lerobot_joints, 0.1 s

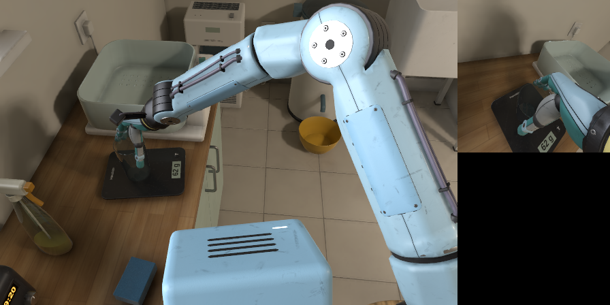R joints -26 48 37 93 -68 12 71, 646 548 915, -23 25 -94, 74 67 0, 96, tips 15 -11 123, 21 102 125, 4 105 126, -13 106 122, -28 103 103. Torso joints 599. Camera 62 223 1598, 66 8 -75, 10 -99 -1
{"j1.pos": -26.0, "j2.pos": 48.5, "j3.pos": 36.9, "j4.pos": 92.5, "j5.pos": -68.4, "j6.pos": 12.3, "j7.pos": 71.1, "grip.pos": 100, "thumb_x.pos": 14.8, "thumb_y.pos": -11.4, "thumb_z.pos": 123.1, "index_x.pos": 21.2, "index_y.pos": 102.2, "index_z.pos": 125.4, "middle_x.pos": 3.8, "middle_y.pos": 105.1, "middle_z.pos": 125.5, "ring_x.pos": -12.6, "ring_y.pos": 105.7, "ring_z.pos": 121.8, "little_x.pos": -28.4, "little_y.pos": 103.4, "little_z.pos": 102.8, "t1.pos": 598.8}

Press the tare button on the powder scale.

{"j1.pos": -24.0, "j2.pos": 48.0, "j3.pos": 40.3, "j4.pos": 92.2, "j5.pos": -66.4, "j6.pos": 14.8, "j7.pos": 68.1, "grip.pos": 100, "thumb_x.pos": 14.9, "thumb_y.pos": -10.9, "thumb_z.pos": 123.9, "index_x.pos": 21.3, "index_y.pos": 104.8, "index_z.pos": 124.7, "middle_x.pos": 3.8, "middle_y.pos": 105.1, "middle_z.pos": 125.5, "ring_x.pos": -12.5, "ring_y.pos": 104.9, "ring_z.pos": 121.8, "little_x.pos": -28.4, "little_y.pos": 103.6, "little_z.pos": 102.8, "t1.pos": 598.8}
